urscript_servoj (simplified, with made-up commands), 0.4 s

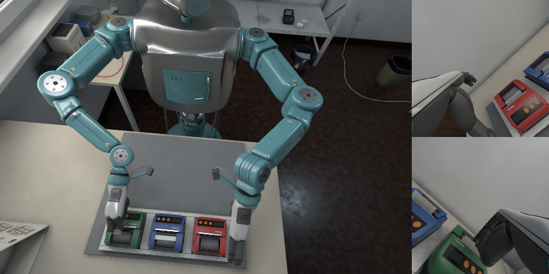R joints 97 30 -112 89 12 -55 102, 694 -148 97, 50 -1 -87, 87 -2 50, 0, tips 21 44 81, 17 48 125, 6 44 75. L joints 98 31 -86 72 62 -64 46, 689 193 164, 4 -1 -100, -100 2 -4, 96, tips 15 28 113, 21 -122 113, 4 -122 115. Torso joints 272. Base. Camera 789 97 830, -52 0 -85, -7 100 4
right: servoj([1.6993, 0.5175, -1.9492, 1.5470, 0.2165, -0.9642, 1.7869])
right: rq_move(255)
right: set_thumb([0.021, 0.044, 0.081])
right: set_index([0.017, 0.048, 0.125])
right: set_middle([0.006, 0.044, 0.075])
left: servoj([1.7144, 0.5480, -1.4987, 1.2649, 1.0774, -1.1099, 0.7998])
left: rq_move(0)
left: set_thumb([0.015, 0.028, 0.113])
left: set_index([0.021, -0.122, 0.113])
left: set_middle([0.004, -0.122, 0.115])
set_torso([0.272])
set_base([0.000, 0.000, 0.0000])

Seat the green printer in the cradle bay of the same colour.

right: servoj([1.6950, 0.5223, -1.9495, 1.5556, 0.2087, -0.9691, 1.7914])
right: set_thumb([0.021, 0.045, 0.081])
left: set_index([0.021, -0.122, 0.114])
left: set_middle([0.004, -0.123, 0.115])
